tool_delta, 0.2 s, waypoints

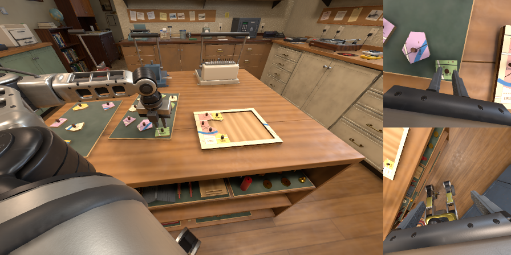R 285 66 29, 0 100 0, 78 0 -62, 110. L -128 341 410, 1 97 26, 100 0 -6, 24. Base. Head 38 41. Camera 398, 0 66 75, 100 0 0

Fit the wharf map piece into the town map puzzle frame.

R500500500 L495500513500500500500 B500500500
